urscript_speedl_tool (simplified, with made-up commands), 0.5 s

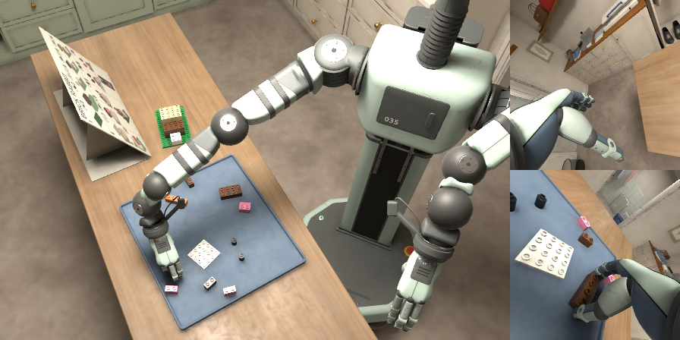R -214 1257 579, -1 100 1, 40 2 -91, 57, tips 13 4 105, 20 74 105, 5 74 105, -8 34 51. L 269 890 345, 0 100 0, 41 0 91, 81, tips 13 10 103, 18 -89 104, 3 -89 105, -11 -90 102. Base. Camera 1280, 0 82 58, 100 0 0

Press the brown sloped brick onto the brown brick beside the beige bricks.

right: speedl(in_tool([0.007, -0.009, -0.032, -0.01, 0.02, 0.12]), a=5)
right: rq_move(119)
right: set_thumb([0.000, 0.000, 0.000])
right: set_index([0.000, 0.000, 0.000])
right: set_middle([0.000, 0.000, 0.000])
right: set_ring([0.000, 0.000, -0.003])
left: speedl(in_tool([0.000, 0.000, 0.000, 0.00, 0.00, 0.00]), a=5)
left: rq_move(0)
left: set_thumb([0.000, 0.000, 0.000])
left: set_index([0.000, 0.000, 0.000])
left: set_middle([0.000, 0.000, 0.000])
left: set_ring([0.000, 0.000, 0.000])
set_base([0.000, 0.000, 0.000])
